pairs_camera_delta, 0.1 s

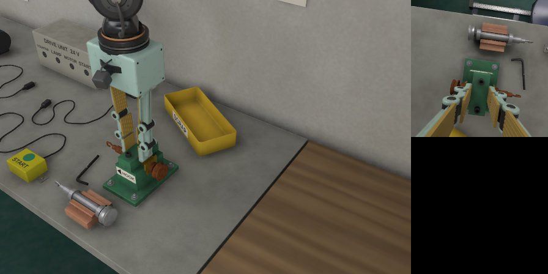R -148 18 904, -1 78 63, -82 -37 44, 35. Camera 1482, 1 -78 -62

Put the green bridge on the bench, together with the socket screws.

position x=+0 y=-5 z=-4 rotation rx=+0.1 ry=+0.0 rz=-0.1 grip=-5
